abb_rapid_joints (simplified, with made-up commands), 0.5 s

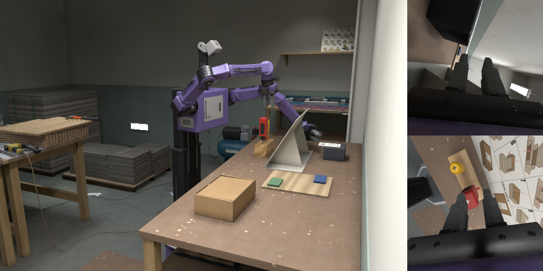R joints 132 13 68 76 111 96 -65, 501 28 298, 0 24 -97, 100 1 0, 28. L joints 108 3 -20 71 -82 92 -70, 712 237 96, 71 -70 -8, 14 3 99, 25. Torso joints 732. Base. Camera 1368 -1688 574, -60 77 -23, 79 61 -1
T_ROB_R: MoveAbsJ [132.0,13.0,68.0,75.7,111.0,95.8,-64.8], v10, fine, tool0;
T_ROB_R: g_MoveTo 27.9;
T_ROB_L: MoveAbsJ [107.6,3.1,-19.8,71.1,-81.9,92.5,-70.2], v10, fine, tool0;
T_ROB_L: g_MoveTo 25.1;
Set_torso [732.2];
Set_base [0.0,0.0,0.0];

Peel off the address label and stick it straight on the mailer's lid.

T_ROB_R: MoveAbsJ [132.0,12.9,68.0,75.7,111.0,95.8,-64.8], v10, fine, tool0;
T_ROB_L: MoveAbsJ [101.2,1.9,-18.5,59.9,-79.2,87.1,-64.6], v100, fine, tool0;
T_ROB_L: g_MoveTo 22.2;
Set_base [0.1,0.0,0.0];
